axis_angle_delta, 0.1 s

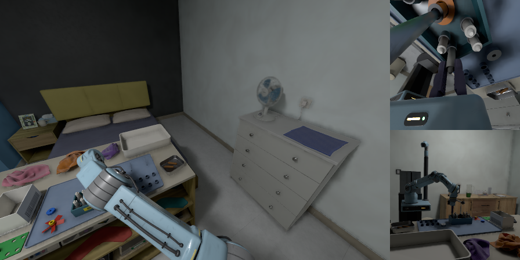R 665 314 105, 0 -1 -100, 93 -37 0, 15. Base. Camera 17 138 729, 74 -44 -50, -51 -86 0

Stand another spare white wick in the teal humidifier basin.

position: 0.0 0.0 -0.2; gripper: 1.0
base: 0.0 0.0 0.0
